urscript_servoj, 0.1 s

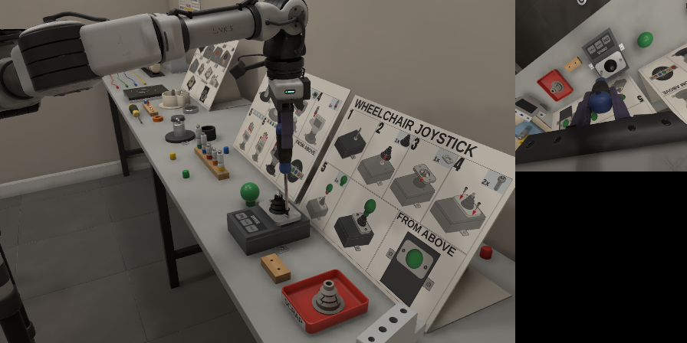R joints 87 106 -88 89 106 -92 31, 651 -364 234, 0 0 -100, 48 88 0, 31. Torso joints 654. Base. Camera 172 -988 541, 50 75 -43, 82 -57 -4
servoj([1.5252, 1.8482, -1.5367, 1.5498, 1.8520, -1.6080, 0.5329])
rq_move(183)
set_torso([0.654])
set_base([0.000, 0.000, 0.0000])

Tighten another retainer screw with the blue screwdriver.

servoj([1.5248, 1.8812, -1.5756, 1.5547, 1.8842, -1.5682, 1.0422])
rq_move(203)
